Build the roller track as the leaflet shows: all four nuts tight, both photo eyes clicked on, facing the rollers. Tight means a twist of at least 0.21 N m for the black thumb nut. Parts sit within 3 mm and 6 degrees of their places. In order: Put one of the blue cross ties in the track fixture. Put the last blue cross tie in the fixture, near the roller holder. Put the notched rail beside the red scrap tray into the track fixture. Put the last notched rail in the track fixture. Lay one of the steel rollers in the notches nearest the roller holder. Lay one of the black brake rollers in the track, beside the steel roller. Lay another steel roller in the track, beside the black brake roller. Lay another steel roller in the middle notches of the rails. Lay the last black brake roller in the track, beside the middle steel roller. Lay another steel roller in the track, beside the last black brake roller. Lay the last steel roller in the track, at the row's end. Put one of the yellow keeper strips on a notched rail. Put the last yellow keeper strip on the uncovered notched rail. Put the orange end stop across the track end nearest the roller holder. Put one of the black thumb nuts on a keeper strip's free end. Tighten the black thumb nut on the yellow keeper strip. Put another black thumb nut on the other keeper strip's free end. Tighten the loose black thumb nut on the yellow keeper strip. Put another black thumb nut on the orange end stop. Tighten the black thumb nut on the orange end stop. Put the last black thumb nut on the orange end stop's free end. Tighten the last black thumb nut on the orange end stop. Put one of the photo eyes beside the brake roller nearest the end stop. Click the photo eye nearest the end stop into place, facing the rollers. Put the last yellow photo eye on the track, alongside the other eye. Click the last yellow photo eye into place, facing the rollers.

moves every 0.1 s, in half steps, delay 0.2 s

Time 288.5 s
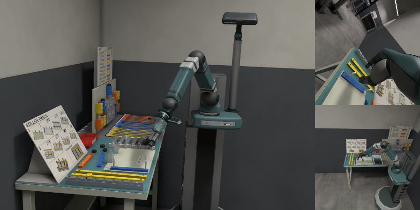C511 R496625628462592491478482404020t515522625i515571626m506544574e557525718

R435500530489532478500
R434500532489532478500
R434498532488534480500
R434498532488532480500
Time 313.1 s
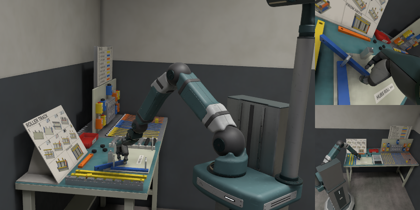C511 R462652642499600499435500576013t515527624i515566625m506543574e523534578

hold
hold
Rt500506500i499497500
hold
Rt500506500i500496500
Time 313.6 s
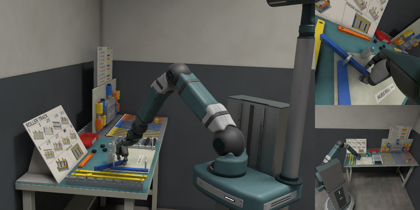C511 R462653642499600499436500576015t515526625i516568625m507543574e523535578

Rt500505500i500496500
Rt500505500i500496500
Rt500505500i501496500
Rt500505500i501495500
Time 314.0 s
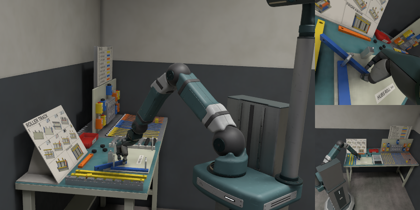C511 R462653642499600499436500576006t515533625i515564625m507543574e523535578

Rt500505500
Rt500502499i500499499
Rt500505498i500495498m500500499
Rt501508497i501492498m500500497
